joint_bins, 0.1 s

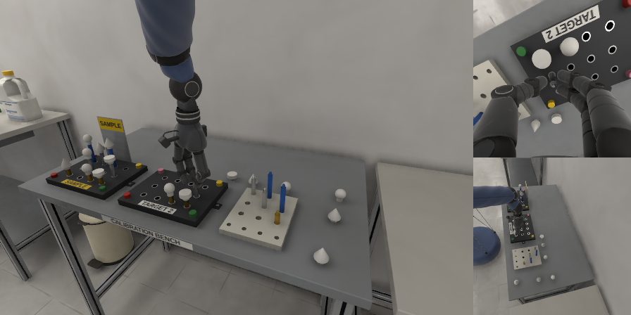R joints -30 130 20 124 -54 19 83, 607 -421 84, 2 5 -100, 42 90 5, 18, tips 0 -21 176, 15 19 178, -15 20 178. Torso joints 603. Base. Camera 101 -799 462, 81 38 -45, 42 -91 -2

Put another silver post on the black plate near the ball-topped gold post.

134 128 126 125 124 133 123 30 128 128 128 128 128 128 128 128 128 128 128 128 128
